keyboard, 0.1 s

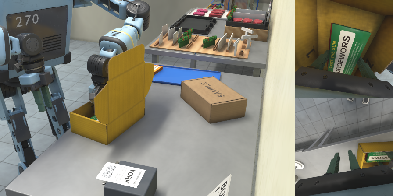R -330 528 1010, 18 98 -11, 36 4 93, 26. L -135 622 1129, 8 99 14, -86 0 52, 81. Base. Camera 659, 1 44 90, 100 -2 0

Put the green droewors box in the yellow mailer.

L> f1 z13
